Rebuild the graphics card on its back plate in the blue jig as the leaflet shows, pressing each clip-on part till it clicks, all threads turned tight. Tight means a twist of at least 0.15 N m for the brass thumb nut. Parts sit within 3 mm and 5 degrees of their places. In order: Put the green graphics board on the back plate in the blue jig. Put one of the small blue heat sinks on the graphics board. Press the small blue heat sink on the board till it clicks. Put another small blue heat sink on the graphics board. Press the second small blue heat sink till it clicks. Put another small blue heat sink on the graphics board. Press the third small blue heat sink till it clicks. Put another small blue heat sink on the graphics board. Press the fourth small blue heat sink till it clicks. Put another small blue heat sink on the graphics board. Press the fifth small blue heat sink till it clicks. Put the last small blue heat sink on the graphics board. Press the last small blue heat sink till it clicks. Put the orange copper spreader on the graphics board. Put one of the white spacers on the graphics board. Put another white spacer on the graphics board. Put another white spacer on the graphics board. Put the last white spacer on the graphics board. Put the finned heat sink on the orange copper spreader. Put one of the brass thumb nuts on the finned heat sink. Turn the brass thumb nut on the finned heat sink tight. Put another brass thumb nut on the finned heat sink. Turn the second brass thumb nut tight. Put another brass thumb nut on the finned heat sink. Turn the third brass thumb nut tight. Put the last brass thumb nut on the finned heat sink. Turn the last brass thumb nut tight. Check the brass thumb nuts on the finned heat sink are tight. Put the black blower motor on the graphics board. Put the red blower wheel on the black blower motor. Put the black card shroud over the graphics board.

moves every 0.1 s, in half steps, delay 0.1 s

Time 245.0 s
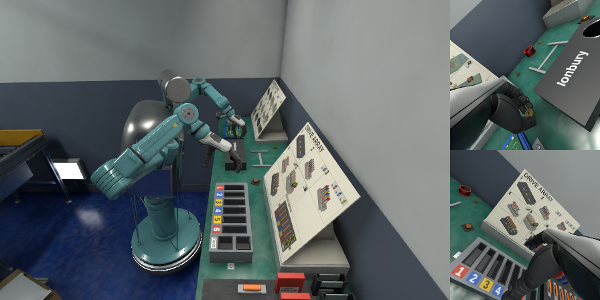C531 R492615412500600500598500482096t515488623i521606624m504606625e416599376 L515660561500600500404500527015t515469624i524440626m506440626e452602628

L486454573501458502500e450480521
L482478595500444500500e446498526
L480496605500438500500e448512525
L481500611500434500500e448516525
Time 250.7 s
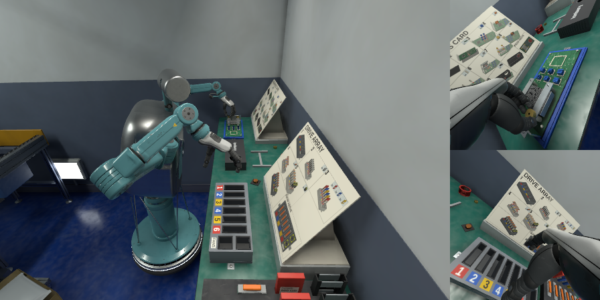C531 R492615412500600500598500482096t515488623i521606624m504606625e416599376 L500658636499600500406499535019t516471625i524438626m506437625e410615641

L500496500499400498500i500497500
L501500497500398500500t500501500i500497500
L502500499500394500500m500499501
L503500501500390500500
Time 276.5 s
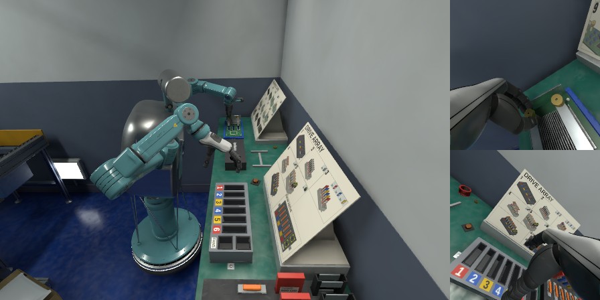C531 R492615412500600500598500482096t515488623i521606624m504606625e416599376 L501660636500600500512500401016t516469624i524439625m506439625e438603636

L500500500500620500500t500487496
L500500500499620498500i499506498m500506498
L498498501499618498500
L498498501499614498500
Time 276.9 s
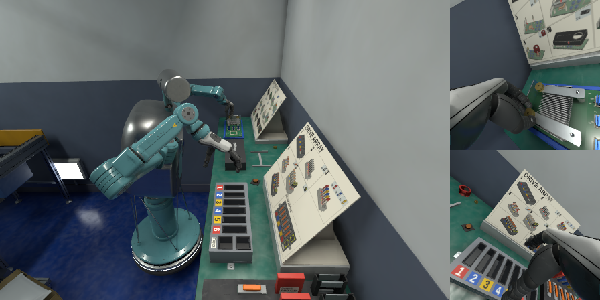C531 R492615412500600500598500482096t515488623i521606624m504606625e416599376 L500660636500600500425500434014t516468624i524439625m506439625e412614641

L500500500499608498500
L500500500497604499500
L501498502498600501500
L501498502500600500500
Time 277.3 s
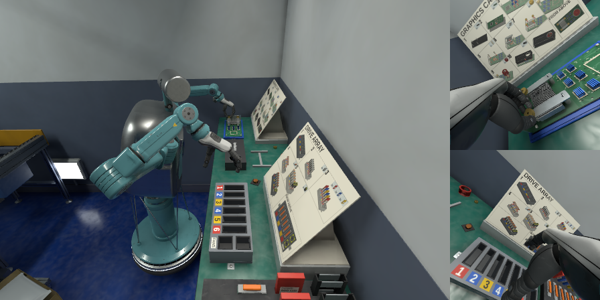C531 R492615412500600500598500482096t515488623i521606624m504606625e416599376 L500660636499600499400499494014t516468624i524439625m506439625e405618641

L500500500499602498500
L498498501499606498500
L500498500500610500500t499488497e582466498
L502498499500582500500
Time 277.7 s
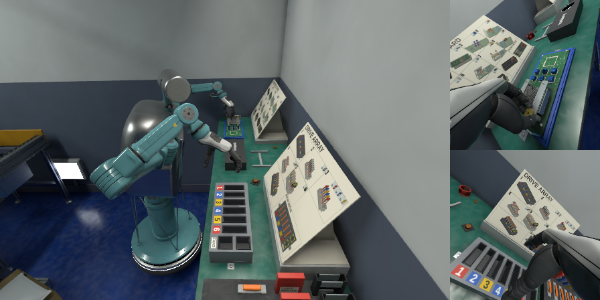C531 R492615412500600500598500482096t515488623i521606624m504606625e416599376 L500660636499600500422500563014t516468624i524439625m506439626e412615642

L502498499499538498500
hold
hold
hold
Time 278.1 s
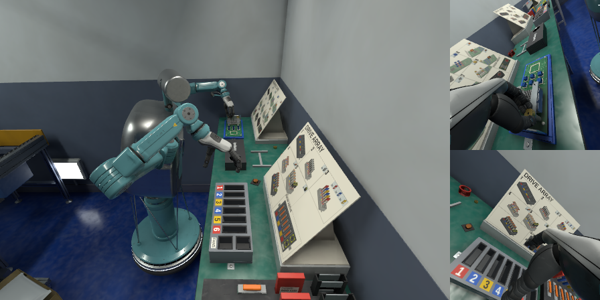C531 R492615412500600500598500482096t515488623i521606624m504606625e416598376 L500660636500600499442501581014t516468624i524439625m506439626e421612641

L500496500t499492498i499504499m500504498
L500496500501490502500t500498500i500501500m500501500
L500494500501452502500t500501500i500499500m500499500
L498492501502414499500t500501500i500498500m500498500
L497492499502396499500t500501500i500498500m500498500
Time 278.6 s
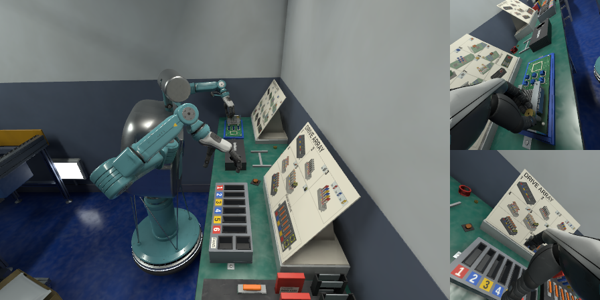C531 R492615412500600500598500482096t515488623i521606624m504606625e416598376 L500659636499600500431499572016t515470625i524439625m506438626e418612641

L499494498499396498500t500502500i500498500m500498500
L502496499499396498500t500503500i500497500m500498500
L502498499499396498500i500498500
L502500499500396500500m500498499
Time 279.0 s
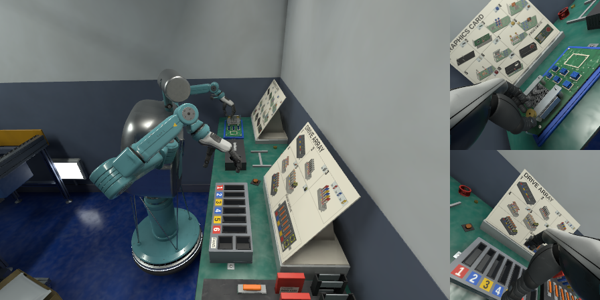C531 R492615412500600500598500482096t515488623i521606624m504606625e416598376 L500658636499600500400499498022t515472625i524435625m506435626e405618641

L502500499500394500500i500499500
L503498501500390500500
Re501500502 L501498502502384499500e580458497
L501500502502380499500
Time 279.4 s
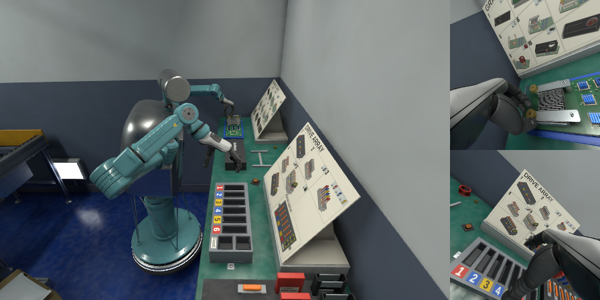C531 R492615412500600500598500482096t515488623i521606624m504606625e416598376 L500658636500600499423499436024t515472625i524434625m506433625e411615642

L502498504503376501500e610446481
L500502500499376503500
L500504500501376502500e610466464
L500510500501380502500
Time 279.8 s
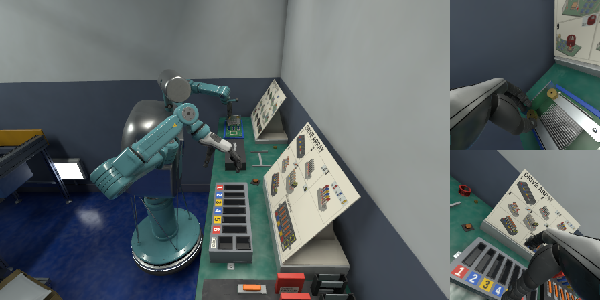C531 R492615412500600500598500482096t515488623i521606624m504606625e416599376 L501658636501600499499499400024t515472625i524434625m506433625e432606638

L500506500501416502500e564488471
L499502498499464503500
hold
hold
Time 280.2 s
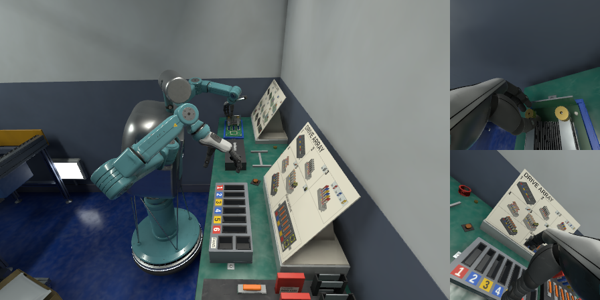C531 R492615412500600500598500482096t515488623i521606624m504606625e416599376 L501659636501600500555500417024t515472625i524434625m506433625e445603632

L500502500500500500500
hold
hold
Li500499500
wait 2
L499502503
hold
Li500498501
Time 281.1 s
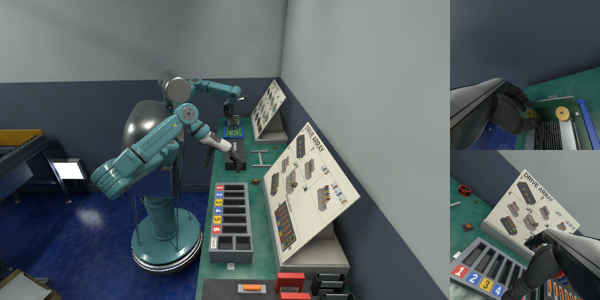C531 R492615412500600500598500482096t515488623i521606624m504606625e416599376 L501659636501600500555500417024t515472625i524435625m506433625e445603632

hold
Li501497501
L500502500t500495500i501502500m500504500
L500504500t500494500i500504500m500505500
L500504500500502500500i500505500
L500504500500510500500t500500499i500505500m500505500
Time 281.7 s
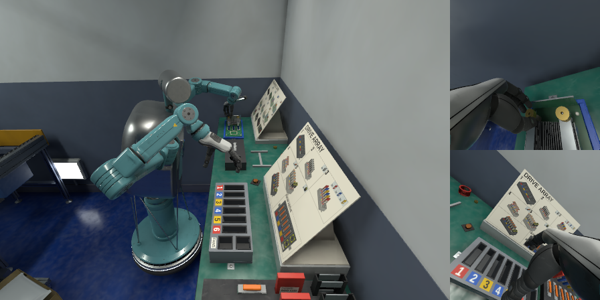C531 R492615412500600500598500482096t515488623i521606624m504606625e416599376 L501659636501600500555500416017t515470625i524438625m506437625e445603632

L498502501500532500500i500501500m500505500
L499502503500572500500t500495499i500501500m500501500e450502521
L500500500500604500500t500489498i499503499m500500499
L499500498500618500500t500484496i499505498m500501498
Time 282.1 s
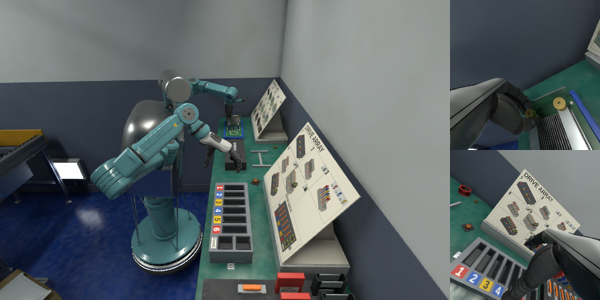C531 R492615412500600500598500482096t515488623i521606624m504606625e416599376 L501660637500600500522500403017t516471625i524439626m506440626e440603635

L500502500500620500500t500484495i499507497m500504497
L500500500499620498500t500486496m500505498
L498498501499618498500
L498500501499616498500
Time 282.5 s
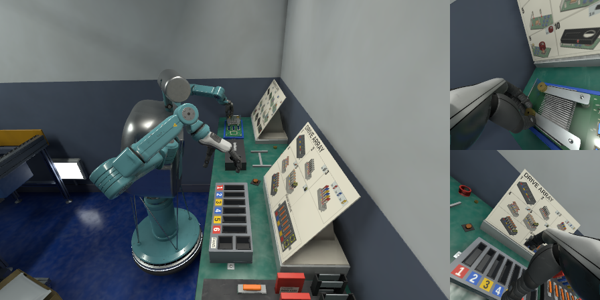C531 R492615412500600500598500482096t515488623i521606624m504606625e416599376 L500660636500600500441500419014t516468624i525439625m506439625e419611641

L500500500500612500500i498508498m500506498
L501500502499606498500
L501500502497602499500
L498500501497600499500
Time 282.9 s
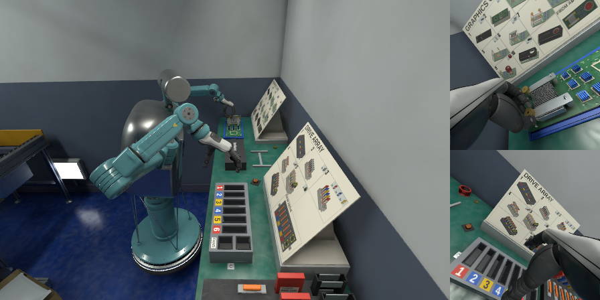C531 R492615412500600500598500482096t515488623i521606624m504606625e416599376 L500660636499600499400499494014t516467624i524439626m506438625e405618641

L500500500500600500500
L500500500500602500500
L500500500500606500500e571470502
L500498500499600498500
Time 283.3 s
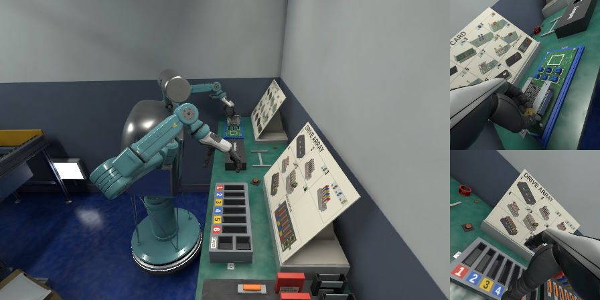C531 R492615412500600500598500482096t515488623i521606624m504606625e416599376 L500660637499600500416499554014t516467624i524439626m506439625e410616642

L499498498499564498500
hold
L499498498t500489497i499507498m500504498
Lt500488497m500505498
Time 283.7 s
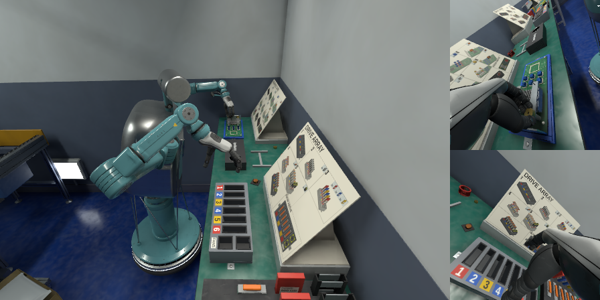C531 R492615412500600500598500482096t515488623i521606624m504606625e416599376 L500660636500600499442501582014t515468624i524439626m506439625e421612641

hold
L500498500502498499500t500494498i499503499m500503499
L500496500502496499500t501500500i500499500m500500501
L500496500500468500500t500501500i500499500m500499500
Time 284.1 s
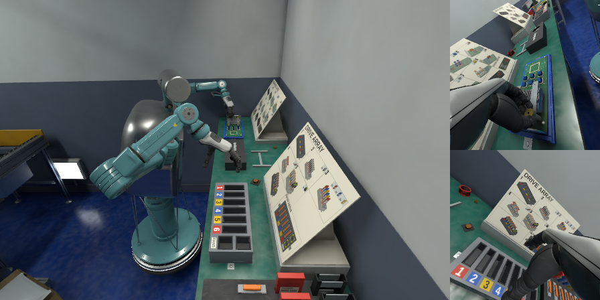C531 R492615412500600500598500482096t515488623i521606624m504606625e416598376 L500660636500600500441500581015t515468625i524439626m506438625e421612641

L498494501500428500500t500501500i500498500m500498500
L497492499500402500500t500502500i500498500m500498499
L499492498500398500500t500503500i499497500m500497500
L502494499500400500500t500503500i500497500m500497500
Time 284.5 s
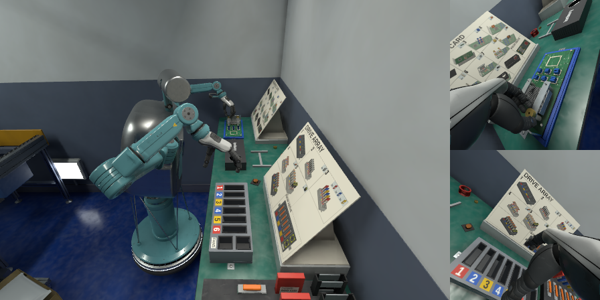C531 R492615412500600500598500482096t515488623i521606624m504606625e416598376 L500659636499600500409499541020t515470625i524436626m506436625e411615642

L502498499499400498500i500497500m500498500
L502498499499398498500i500499500
L500500500500394500500
L503500501500392500500
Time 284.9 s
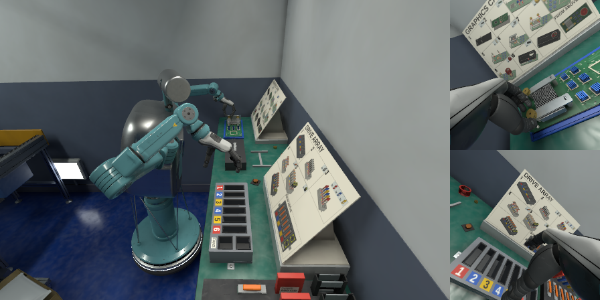C531 R492615412500600500598500482096t515488623i521606624m504606625e416598376 L500658636499600499408499462024t515473625i524433626m506433625e406617641

Re498500501 L503500501502388499500e568464501
L501500502502382499500
L500496504503376501500
L501502502499376503500e616452476
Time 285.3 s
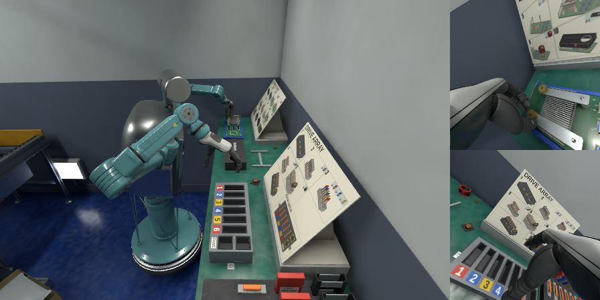C531 R492615412500600500598500482096t515488623i521606624m504606625e416598376 L500658636501600499456500410024t515473625i524434626m506433625e417612641

L500504500499376503500
L500506500501376502500e604474462
L499508498502394504500e586478462
L499506498502440504500e544484477
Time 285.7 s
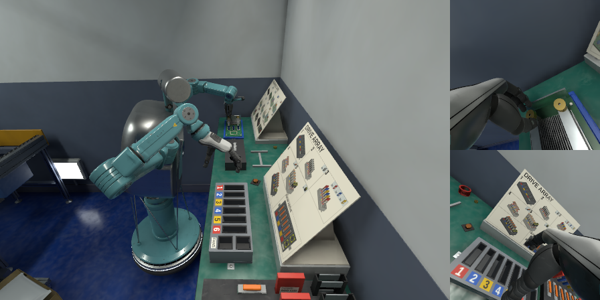C531 R492615412500600500598500482096t515488623i521606624m504606625e416598376 L501659636501600500548500412024t515473625i524435625m506433625e443603633

L498502501501480502500
Li500498500
hold
Lt500497500i500501500m500502500
L500502500t500494500i500504501m500505500
L500504500
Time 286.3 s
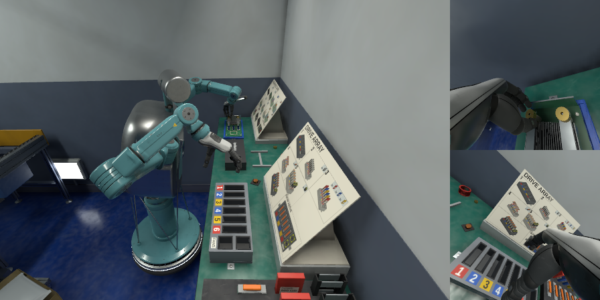C531 R492615412500600500598500482096t515488623i521606624m504606625e416599376 L500659636500600501555500417023t515472625i524436625m506434625e445602632

L500504500500506500500t500499500i500505500m500505500
L500504500500516500500t500500499i500505499m500505500
L499502503498550501500t500493498i500504499m500502499
L500500500497590499500t501487496i499505498m500502498e432508530
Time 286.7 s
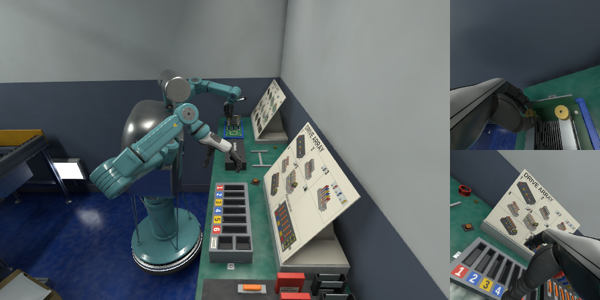C531 R492615412500600500598500482096t515488623i521606624m504606625e416599376 L500660636500600501551500414017t515471625i524440626m506439626e444602633

L500500500499614498500t501482495i499506498m500503497
L500500500500620500500m500504498
L498500501500622500500t501485496
L498500501499622498500
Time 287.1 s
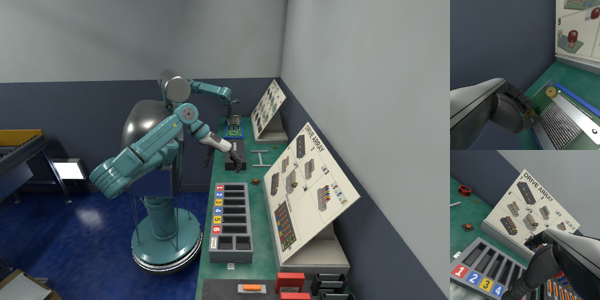C531 R492615412500600500598500482096t515488623i521606624m504606625e416598376 L501660636500600499480499402014t516468624i524440626m506439624e428607639

L498500501499618498500i498507497m500505498
L498500501499612498500
L498500501499608498500
L499498503499604498500
